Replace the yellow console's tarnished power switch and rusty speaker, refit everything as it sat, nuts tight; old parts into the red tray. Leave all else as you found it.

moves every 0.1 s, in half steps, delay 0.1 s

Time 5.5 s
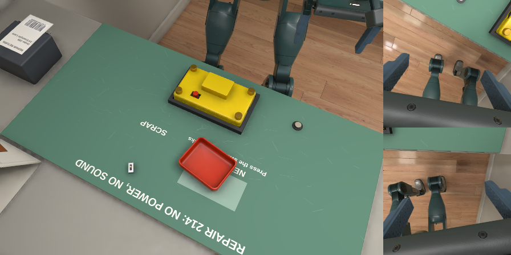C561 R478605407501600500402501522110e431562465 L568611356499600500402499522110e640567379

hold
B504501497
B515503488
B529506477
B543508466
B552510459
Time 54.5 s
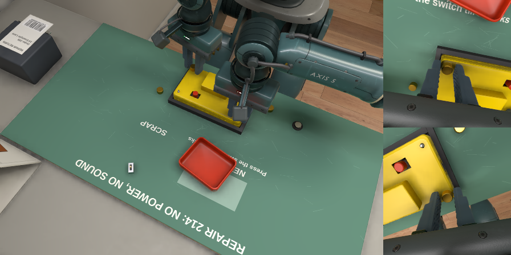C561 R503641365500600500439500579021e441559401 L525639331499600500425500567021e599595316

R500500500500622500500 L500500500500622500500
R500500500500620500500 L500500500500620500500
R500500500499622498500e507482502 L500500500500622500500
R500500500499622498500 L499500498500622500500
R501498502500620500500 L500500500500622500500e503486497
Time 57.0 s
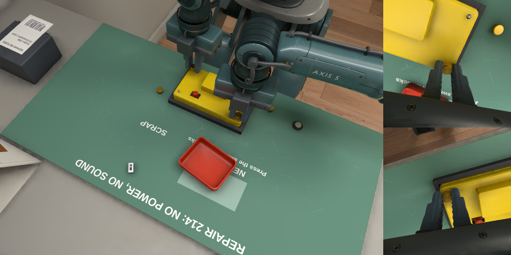C561 R503641366501600500595499469014e446549401 L525639331499600500599501487015e599591315

R500500500498380501500 L500500500500380500500
R500500500498380501500 L500500500500380500500
R500500500500378500500e493514501 L500500500500378500500
R500500500500380500500 L500500500500380500500
R500500500501380502500 L500500500500378500500e496502501
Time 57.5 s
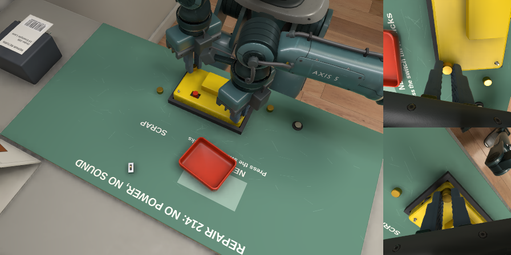C561 R503640366501600500569499572014e443554401 L525639331499600500554501584015e599593316

R500500500500380503500 L500500500500380500500
R500500500498378501500 L500500500500378500500
R500500500500380500500e496512501 L500500500500380500500
R500500500500380500500 L500500500500380500500
R500500500500380500500 L500500500500380500500e498506501
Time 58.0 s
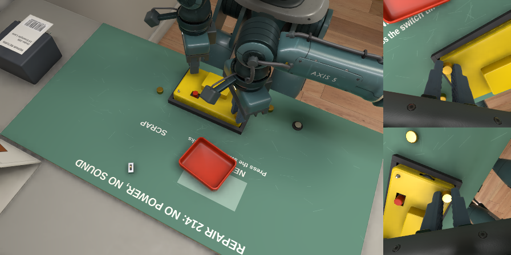C561 R503640366501600500465501594014e441558401 L525639331499600500448500586015e599595316

R500500500501378502500 L500500500500378500500
R500500500500380503500e499506498 L500500500500380500500
R500500500500380500500 L500500500500380500500
R500500500501380502500 L500500500500380500500e498506501
R500500500501378502500 L500500500500378500500
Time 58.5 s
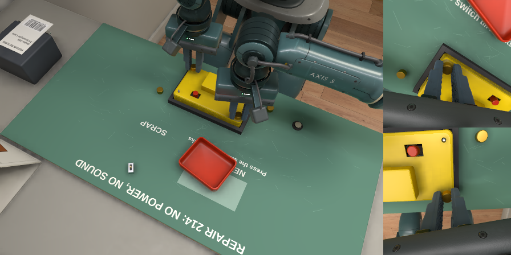C561 R503640365501600500402501520014e440560401 L525639331499600500400499501015e598597316

R500500500498380501500e496510501 L500500500500380500500
R500500500498380501500 L500500500500380500500
R498500501501386502500e497506500 L500500500500386500500
R498500501501430502500 L500500500500430500500
L500500500500474500500
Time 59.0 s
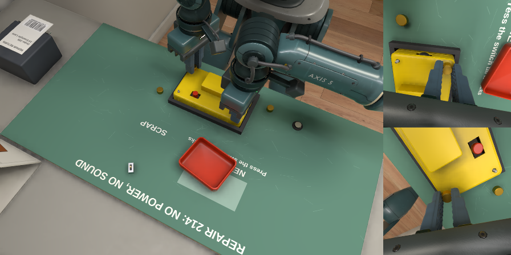C561 R503640365501600500434501424014e439563401 L525639331499600500450500414015e598600317

R500500500500496500500
hold
hold
R500500500500550500510 L500500500500550500510
R500500500500600500507e504490499 L500500500500600500506
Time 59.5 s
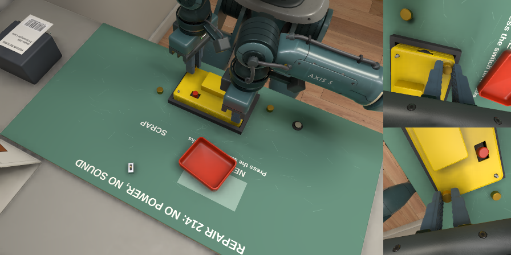C561 R503640365501600500428501431019e439563401 L525639331499600500442500418019e598600317

R500500500500620500500 L500500500500620500500
R500500500500622500500e504488499 L500500500500622500500
R500500500499620498500 L500500500500620500500
R500500500499620498500e503488500 L500500500500620500500e502484496
R500500500500620500500 L500500500500620500500
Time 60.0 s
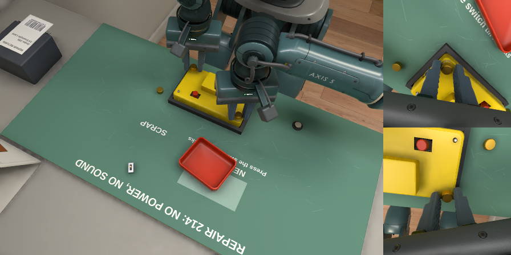C561 R503640366501600500403501524021e440561401 L525639331499600500400499506021e598598316

R500500500500620500500e509484498 L500500500500620500500
R500500500499620498500 L500500500502622499500
R500500500500620497500 L500500500500620500500
R500500500500622497500e507488499 L500500500500620500500
R500500500500620500500 L502500499500620500500
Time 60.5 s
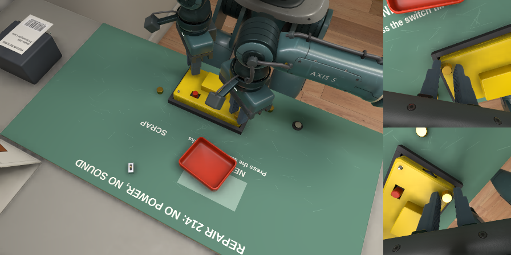C561 R503641366501600500480500598021e442558401 L525639331499600500462500592021e599595316

R500500500500620500500 L502500499500622500500e503484497
R500500500500620500500 L500500500500620500500
R500500500499622498500e508482501 L498500501500620500500
R500500500499620498500 L500500500500620500500
R500498500500620500500 L500498500500620500500
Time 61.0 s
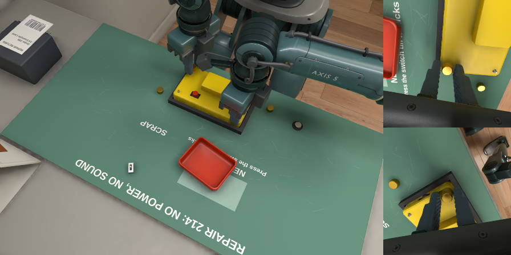C561 R503640365501600500586499552021e444553401 L525639331499600500574500567021e599592315

R500500500502622499500e511484498 L500500500500622500500
R500500500500620500500 L500500500500622500500
R500500500500620500500 L500500500500620500500
R501500502499620498500e513480499 L500500500500620500500
R500500500499620498500 L500500500500620500500
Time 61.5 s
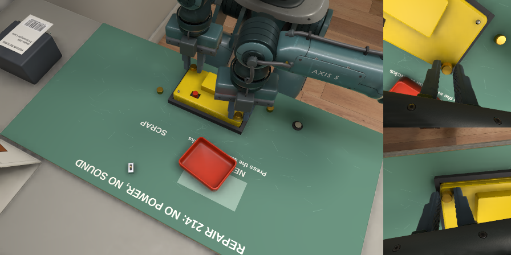C561 R503640365501600500583499445021e447548401 L525639331500600500592500461021e599591315

R500500500500620500500 L500500500500620500500e502488499
R502500499500612500500 L500500500500614500500
R500500500500570500500 L500500500501570502500
L500500500501526502500
R500500500502504499500
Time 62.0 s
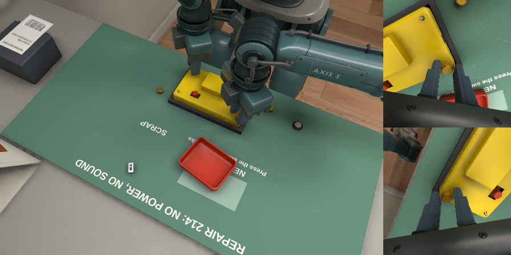C561 R503640365501600500523499403021e450544400 L525639331499600500540500408021e599589315

hold
R500500500500500500500
hold
hold
R500500500500450500479e496504501 L500500500500450500479
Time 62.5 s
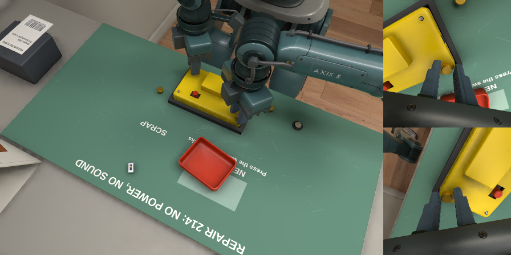C561 R503640365501600500522500402021e449544400 L525639331499600500540500408021e599589315

R500500500500400500500 L500500500500400500500
R500500500500382500500 L500500500500382500500
R500500500498380501500 L500500500502380499500
R500500500498378501500 L500500500502378499500e500502500
R500500500500378500500 L500500500500378500500
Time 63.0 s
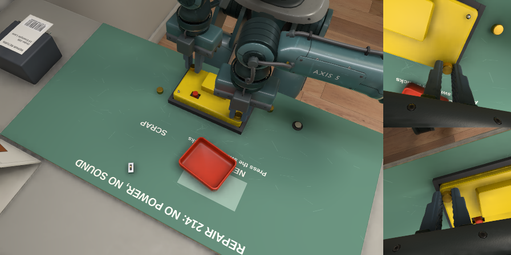C561 R503640366501600500591499458015e446549401 L525639331499600500597501476015e599591315

R500500500501380502500e492518499 L500500500499380498500
R500500500501380502500 L500500500499380498500
R500500500500380500500e493514501 L500500500500380500500
R500500500500378500500 L500500500500378500500
R500500500498380501500 L500500500500380500500e500502500
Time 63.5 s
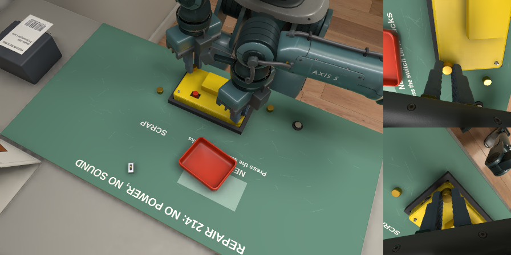C561 R503640366501600500569499572015e443554401 L525639331499600500555501584015e599593316

R500500500498380501500 L500500500500380500500
R500500500500380500500e497508500 L500500500500378500500
R500500500501378502500 L500500500500378500500
R500500500500380503500 L500500500500380500500
R500500500500378500500 L500500500500378500500
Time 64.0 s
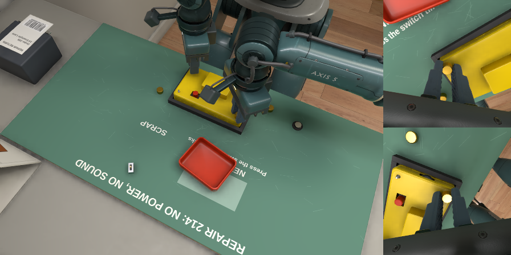C561 R503640366501600500476500597015e442557401 L525639331499600500458500591015e599594316

R500500500500380500500e496512501 L500500500500380500500e498506501
R500500500500380500500 L500500500500380500500
R500500500501378502500 L500500500500378500500
R500500500501378502500e500506497 L500500500500378500500
R500500500498378501500 L500500500500378500500
